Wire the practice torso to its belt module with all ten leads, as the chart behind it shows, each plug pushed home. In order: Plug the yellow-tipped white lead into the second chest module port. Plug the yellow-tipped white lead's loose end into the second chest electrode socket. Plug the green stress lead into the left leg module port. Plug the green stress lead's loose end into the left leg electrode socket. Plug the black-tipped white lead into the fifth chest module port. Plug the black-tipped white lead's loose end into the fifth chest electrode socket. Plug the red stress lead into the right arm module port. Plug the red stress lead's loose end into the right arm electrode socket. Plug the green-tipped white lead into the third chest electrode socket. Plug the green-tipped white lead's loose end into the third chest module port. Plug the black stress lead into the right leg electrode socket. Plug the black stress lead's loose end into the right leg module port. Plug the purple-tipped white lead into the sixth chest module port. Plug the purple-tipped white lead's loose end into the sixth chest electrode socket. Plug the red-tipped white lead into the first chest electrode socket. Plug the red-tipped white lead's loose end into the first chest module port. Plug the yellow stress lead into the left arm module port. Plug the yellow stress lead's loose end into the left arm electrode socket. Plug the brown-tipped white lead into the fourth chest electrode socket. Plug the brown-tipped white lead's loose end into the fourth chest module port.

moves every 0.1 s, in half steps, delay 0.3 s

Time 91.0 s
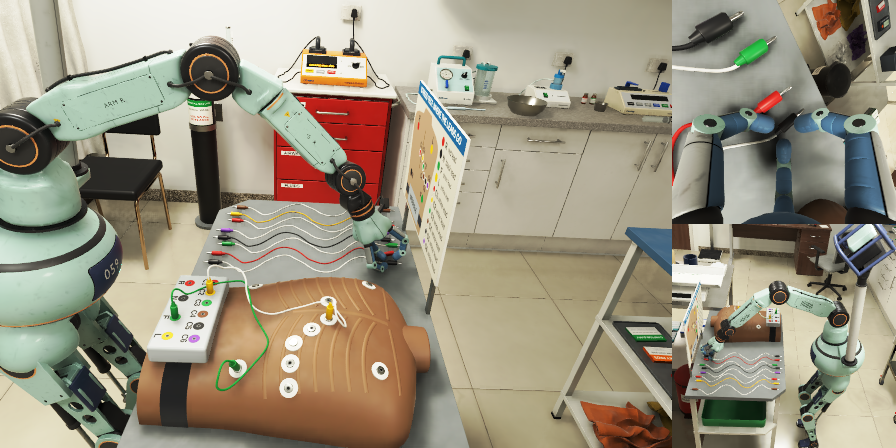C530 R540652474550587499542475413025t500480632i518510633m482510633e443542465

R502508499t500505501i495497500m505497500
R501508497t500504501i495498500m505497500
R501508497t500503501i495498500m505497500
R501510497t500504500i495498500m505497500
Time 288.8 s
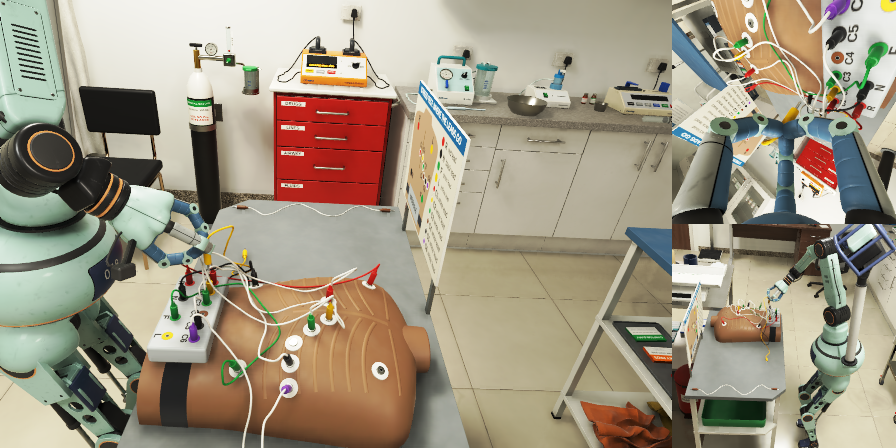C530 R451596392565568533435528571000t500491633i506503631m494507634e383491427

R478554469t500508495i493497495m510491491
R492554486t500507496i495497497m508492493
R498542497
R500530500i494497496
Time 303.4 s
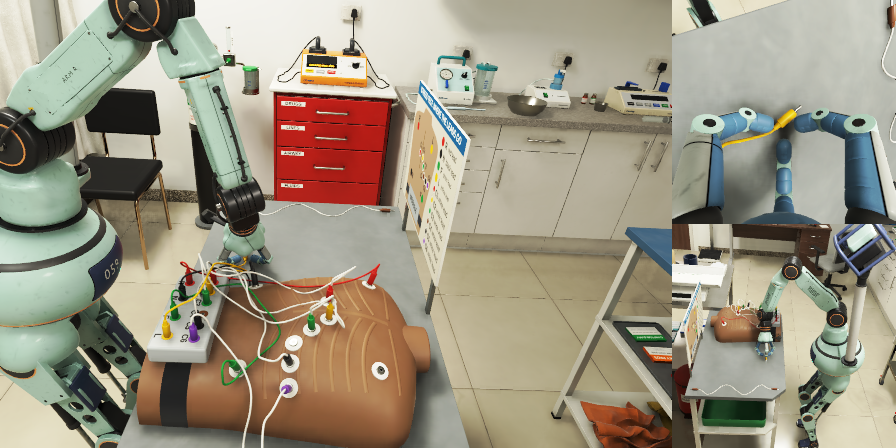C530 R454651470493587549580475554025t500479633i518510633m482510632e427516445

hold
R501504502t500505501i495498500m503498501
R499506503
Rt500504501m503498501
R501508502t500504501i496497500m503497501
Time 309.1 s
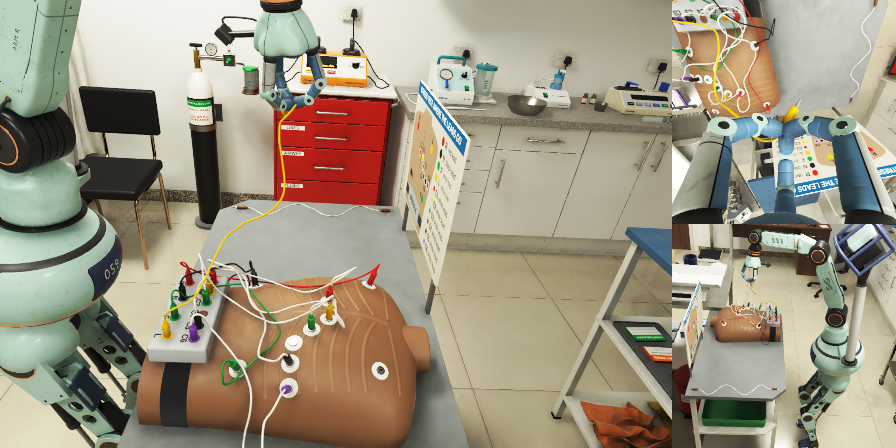C530 R485547427512598513553482583000t500491633i507503631m495506634e395492445

R563534416488490488500
R561544420488490488500
R556554423486492490500
R555562426486492490500
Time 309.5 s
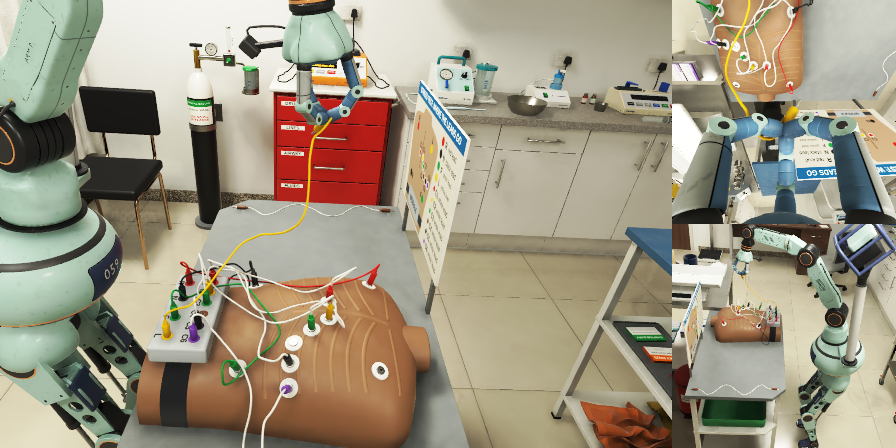C530 R499547408518598505546488588000t500491633i507503631m495506634e408501437

R551572431489492490500
R549578435489492490500
R545584439489492490500
R541588444490494492500
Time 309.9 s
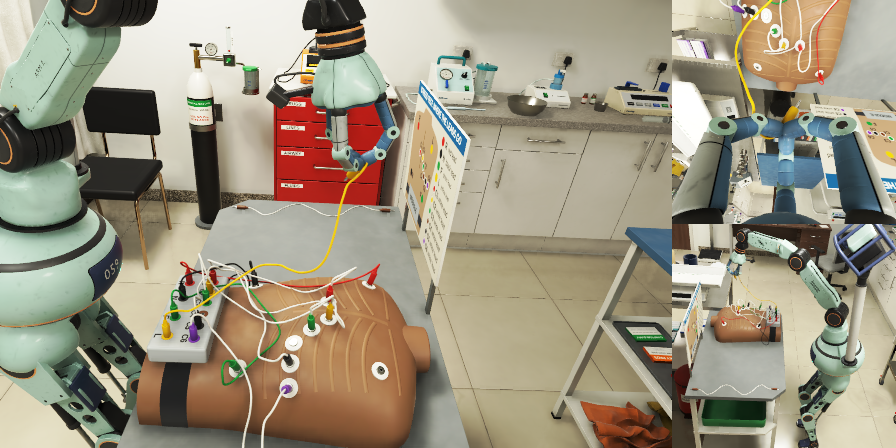C530 R511558391525597497539493592000t500491633i507503631m495506634e418511428

R537592449492494491500
R534598453493494493500
R529602459494496494500
R524600466495498496500
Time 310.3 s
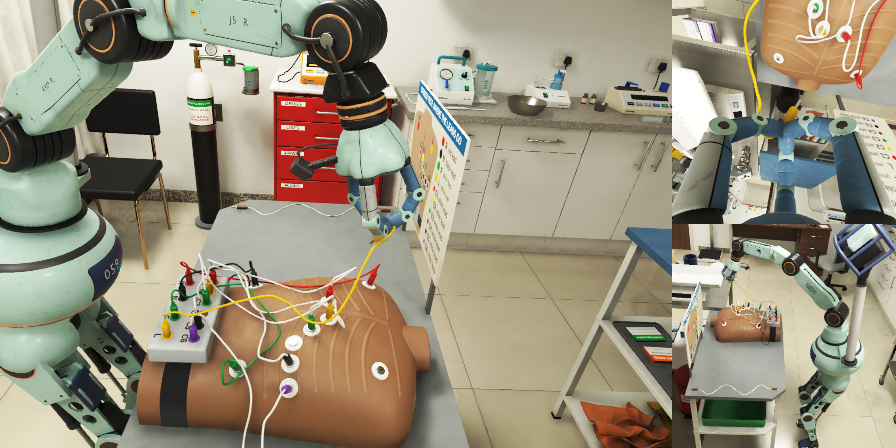C530 R521575377530595492534497594000t500491633i507503631m495506634e425522422

R518598472496498498500
R512588481
R504572488
R499560494i493498495m510491490
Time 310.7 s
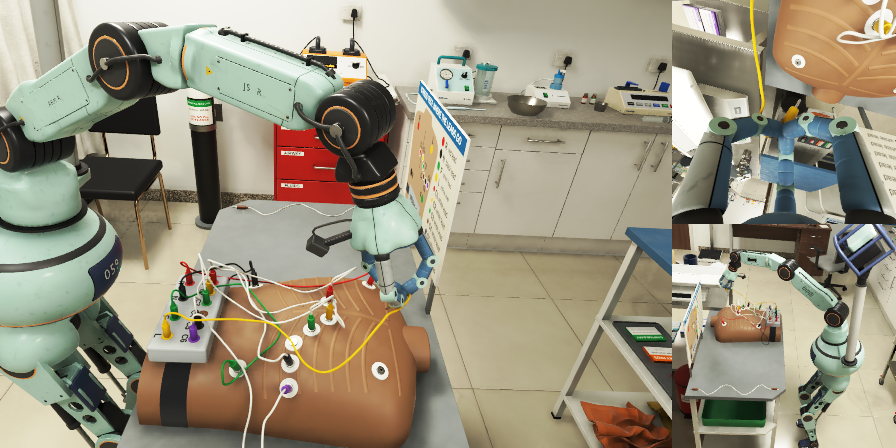C530 R527596368534593489530500595000t500491633i507503631m495506634e430533417

R496548500t500506496i495499497m509492492
R495532503
R497516502
hold
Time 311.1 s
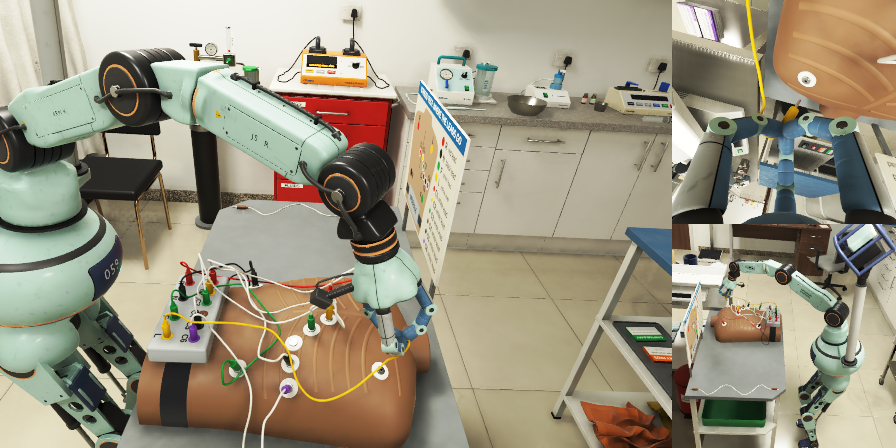C530 R528612365535593488530501595000t500491632i507503631m495506634e432540414

hold
hold
hold
R498500501499500498500
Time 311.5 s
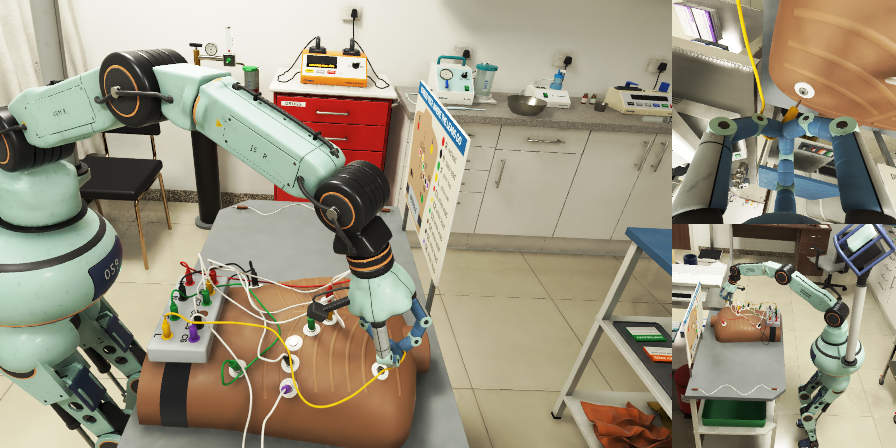C530 R528617365535593488530501595001t500491632i507503631m495506634e432540414

R497504502
R494506501498500497500
R494506501498500497500
R492506503498500497500
R494506501498500497500
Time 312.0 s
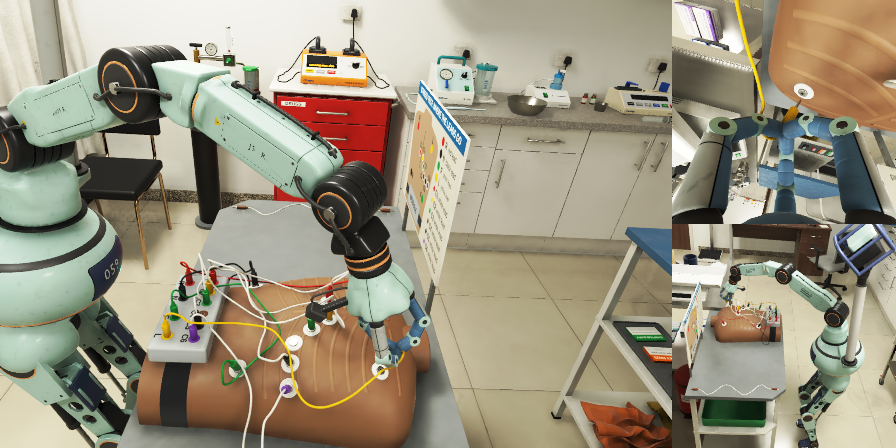C530 R527617365536593488530501595001t500491632i507503631m495506634e432539415

R496506500
R501506502
R504506502
R506506501
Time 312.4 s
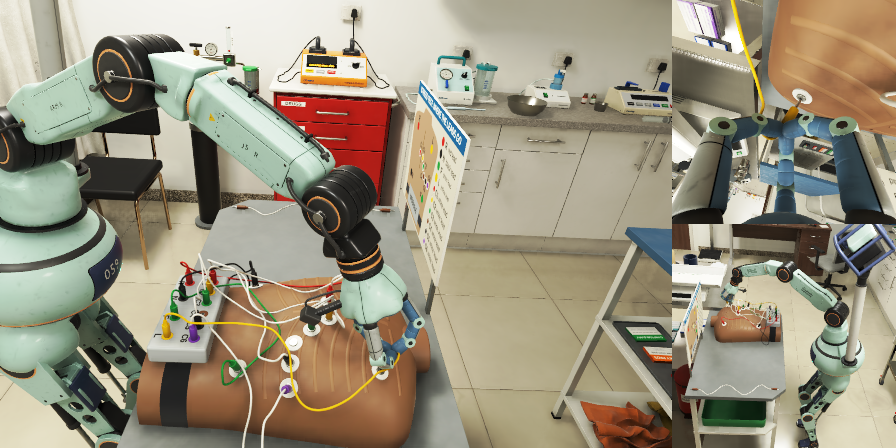C530 R526618365538591486530502595001t500491632i507503631m495506634e430535416

R504506500
R504504500
R506502501
R504504502
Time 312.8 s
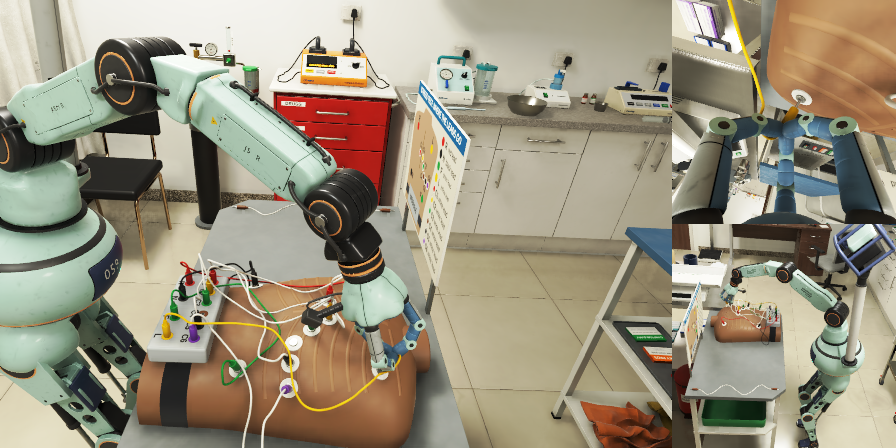C530 R527620366538591486530502595001t500491632i507503631m495506634e431536416

hold
R500504500
R498504501
R497504502
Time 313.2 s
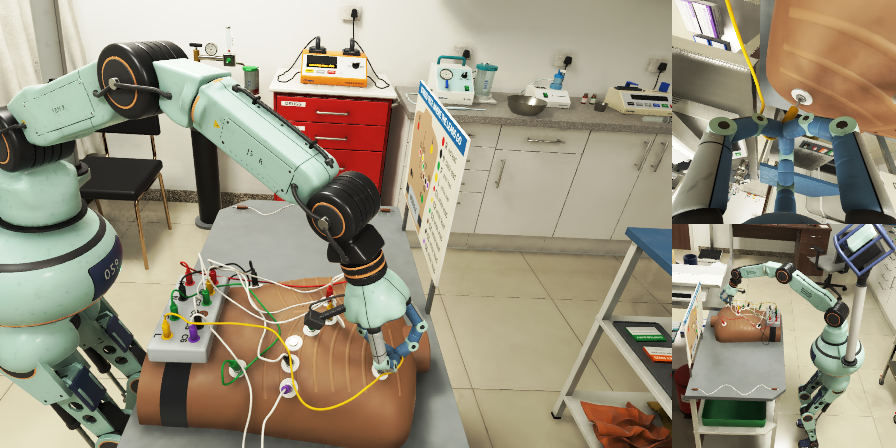C530 R528620366538591486530502595001t500491633i507503631m495506634e432537415

R494504501t500507496i494498496
R494504501t500507495i493498495m510491490
Rt500508495i492497495m511490490
Rt500509494i492497494m512490489
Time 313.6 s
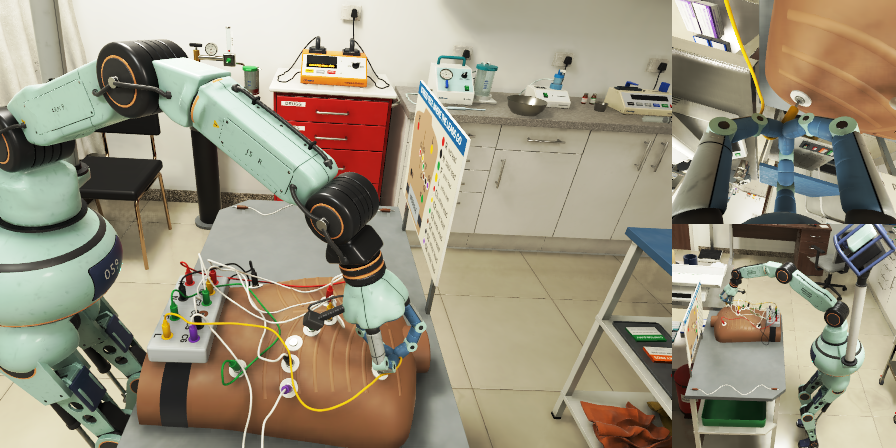C530 R527621366538591486530502595000t500491632i507503631m495506634e431537416

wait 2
R498506501
R497508502
R497508502
R498506501
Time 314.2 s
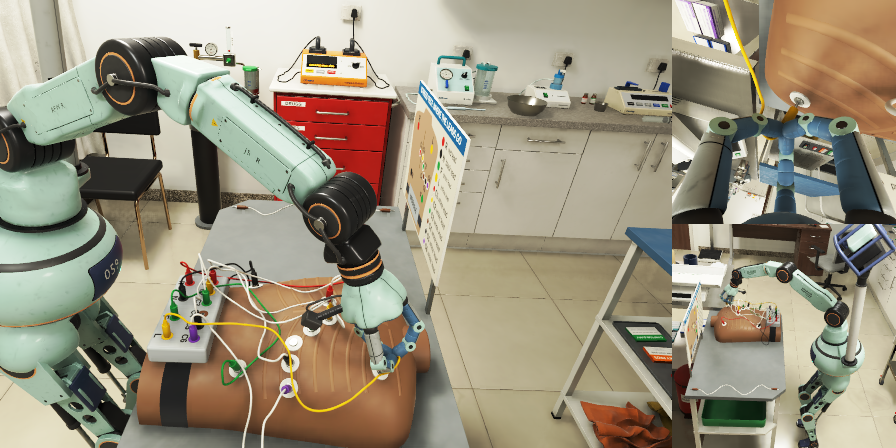C530 R527621366538591486530502595000t500491632i507502631m495506634e431536416

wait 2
R497508502
R497512502
R497514502
R495518503
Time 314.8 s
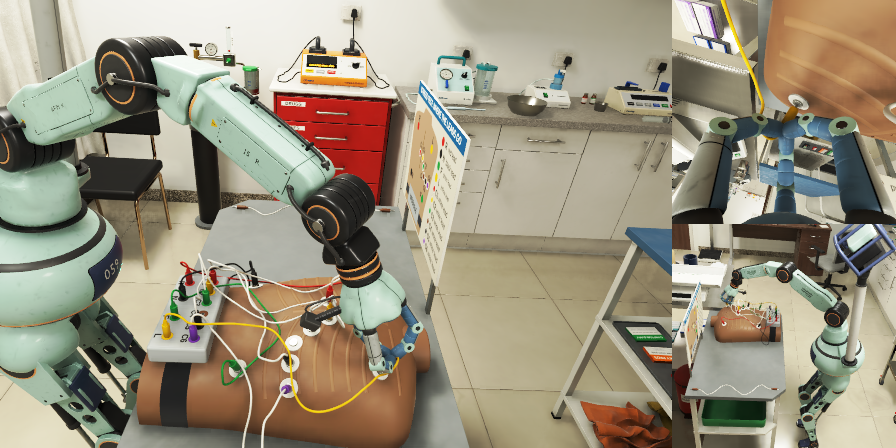C530 R526621366539591486530502595000t500491632i507502631m495506634e431536416

R496520505
R496520505
hold
hold
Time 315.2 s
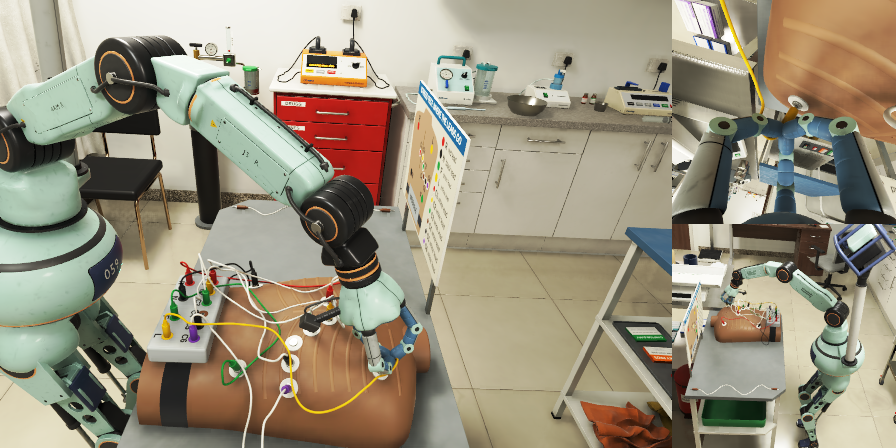C530 R526622366539591486530502595000t500491632i507502630m494506634e431536416

hold
R499506503500500500500t500507495i494498495m510491490
R501500502t500500498i501502499m501496495
R501498502t500491501i508506502m492502498
R501494502t500489501i511508502m488504499
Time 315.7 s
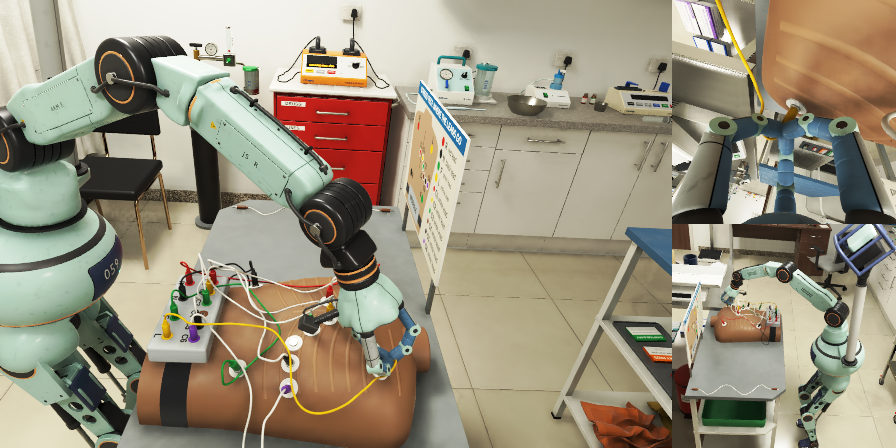C530 R526623367539591486530502595000t500491632i507502630m494506634e431536416

R499478503t500489501m488505501
R494464509t500495500i505503501m493503501
R486454527501498502500t500499500
R477454547500496504500
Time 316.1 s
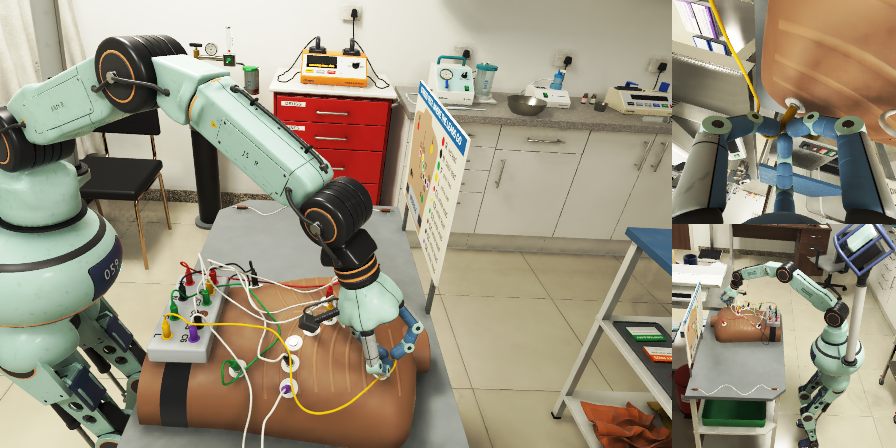C530 R526622367539591486530502595013t500484633i512507631m489507632e431535416

R469460568500494507500
R462466582502492511500
R457474590503490512500
R456482593504488514500
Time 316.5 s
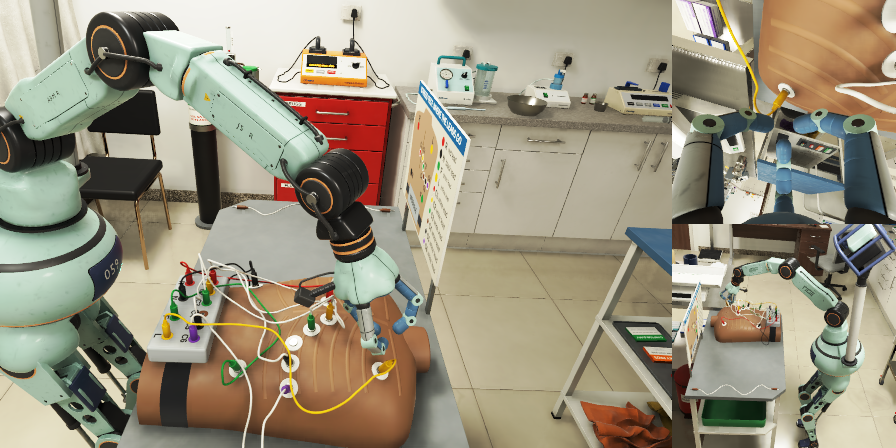C530 R523613373538591486529502596025t500479633i517510632m482510633e427527420

R459488593505488516500
R457492595504486518500
R459496593504486518500
R459498593504484518500
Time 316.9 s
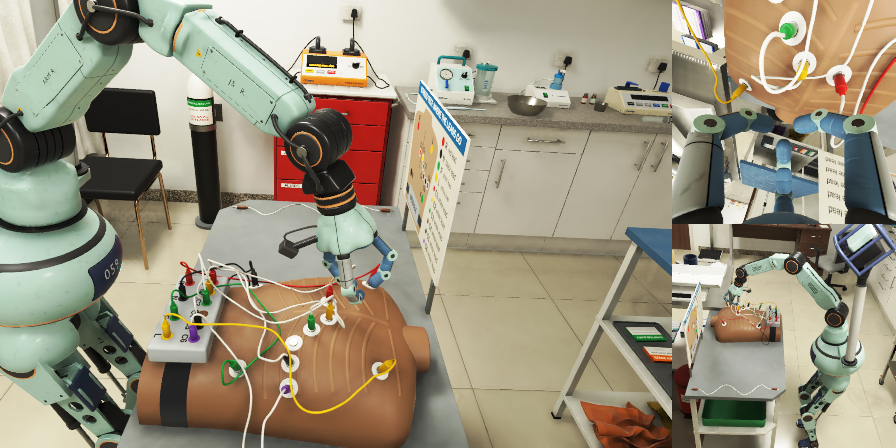C530 R514608392532594490521503598025t500479633i517510632m482510633e421514430

R457500595504484518500
R457502595505484520500
R459504593504484521500
R457506595504482521500
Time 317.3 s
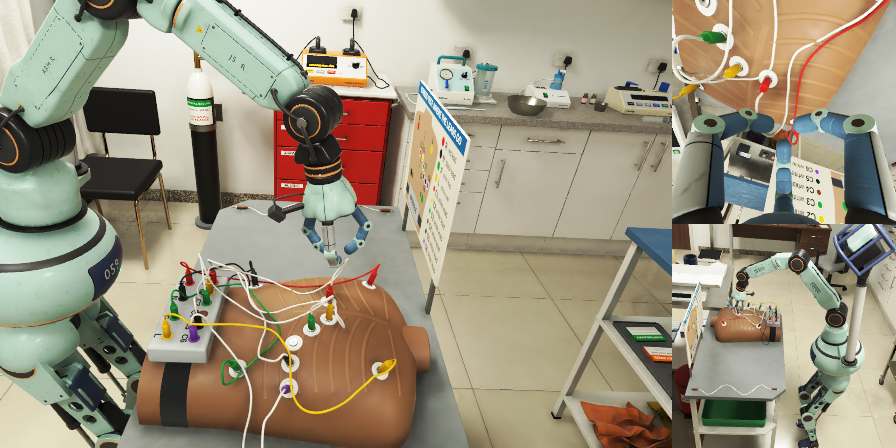C530 R505606413520598495510503599025t500479633i517510632m482510633e417507439

R459506593505482520500
R459510593506482522500
R459512593506482522500
R459514593505484520500
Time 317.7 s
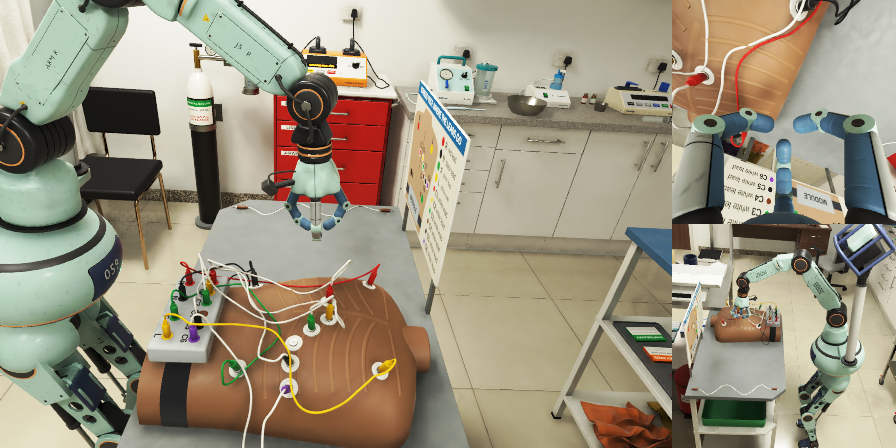C530 R495607434506600499498501600025t500479633i517510632m482510633e415504447

R459514593504484521500
R461516592504482521500
R461518592505482520500
R459520593505484520500
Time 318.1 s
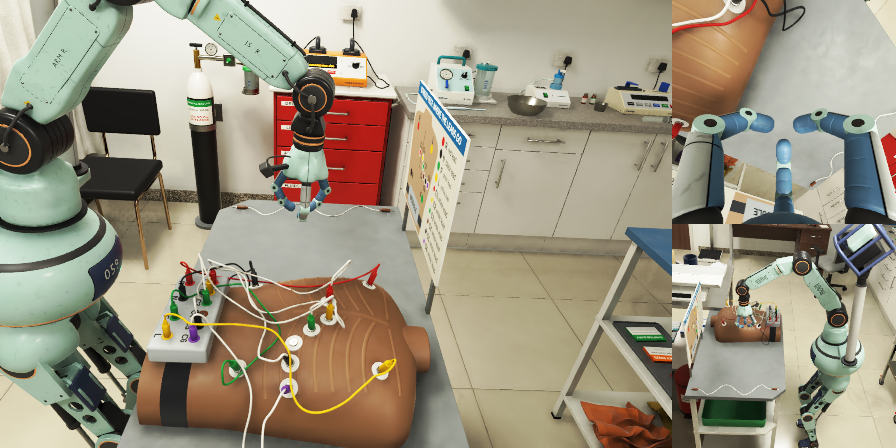C530 R485610455491600503485496599025t500479633i517510632m482510633e415504454

R459522593505484520500
R460524591504486518500
R458526592506486517500
R459528589505486516500
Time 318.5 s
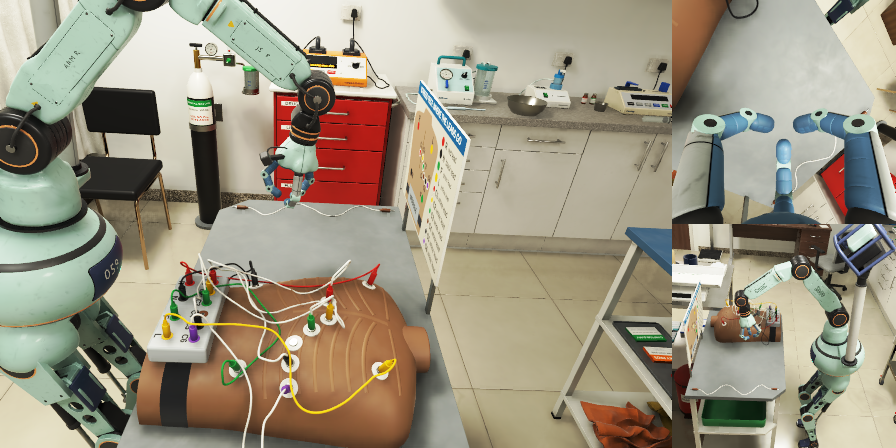C530 R476613475476597503473490596025t500479633i517510632m482510633e418507463

R460532588505488516500
R459534589505488516500
R460538588504488514500
R459542586503490512500
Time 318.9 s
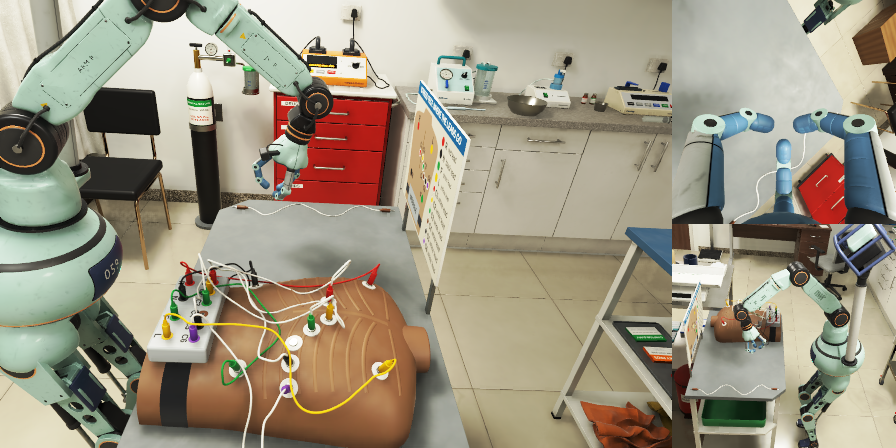C530 R466619495463593502464484592025t500479633i517510632m482510633e421512472

R459546582504494510500
R462548575501494506500
R466550566
R470550554
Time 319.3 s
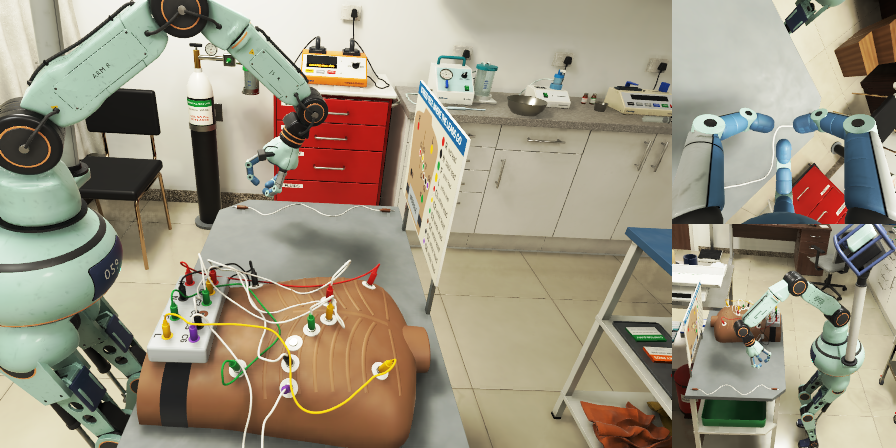C530 R457627515453588500458477588025t500479633i517510632m482510633e425520484

R475546539
R480542529
R487536517
R491528508
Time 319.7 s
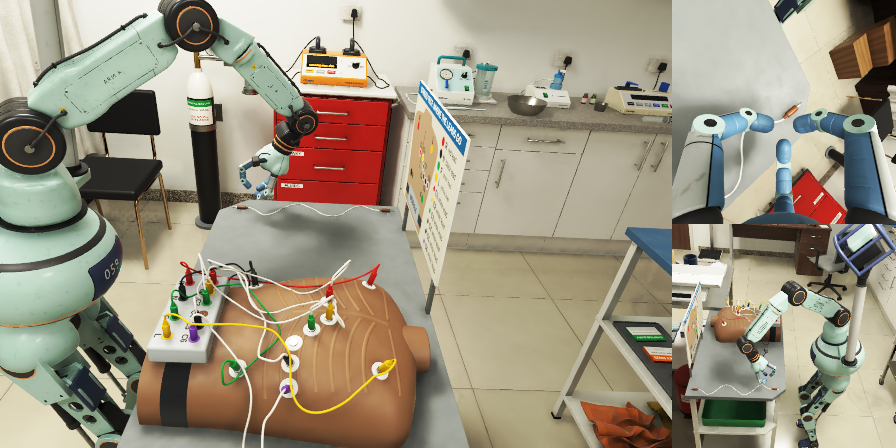C530 R449638530450587499456476587025t500479633i517510632m482510633e425527494

R495514503
hold
R499500498
hold
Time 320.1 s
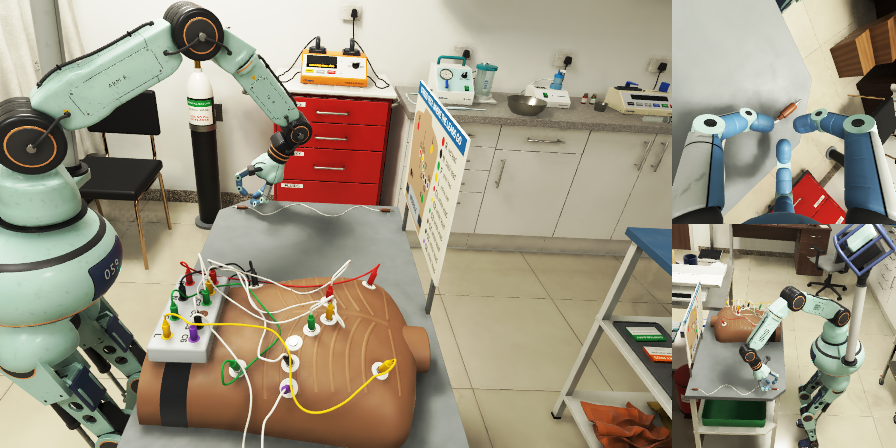C530 R446646534450587499456476587025t500479633i517510632m482510633e426532498

hold
hold
R494508501501500502500
R487516501
